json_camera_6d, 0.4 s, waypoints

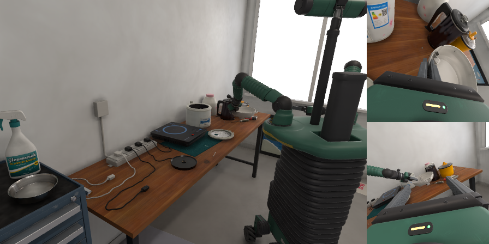R 844 -113 1860, -67 -18 71, 73 -6 68, 110. L 417 -85 2100, 0 40 92, 89 -43 18, 7. Base. Camera 748, 2 -94 -33
{"right": {"position": [0.844, -0.113, 1.860], "rotation": [0.082, -0.981, -0.173, 0.733, -0.058, 0.677], "gripper": 0.110}, "left": {"position": [0.417, -0.085, 2.100], "rotation": [-0.465, -0.813, 0.351, 0.886, -0.426, 0.184], "gripper": 0.007}, "base": [0.000, 0.000, 0.000]}

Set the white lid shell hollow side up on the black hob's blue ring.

{"right": {"position": [0.843, -0.113, 1.860], "rotation": [0.081, -0.981, -0.174, 0.734, -0.059, 0.676], "gripper": 0.110}, "left": {"position": [0.317, -0.053, 1.984], "rotation": [-0.615, -0.762, 0.200, 0.763, -0.513, 0.394], "gripper": 0.000}, "base": [0.000, 0.000, 0.000]}
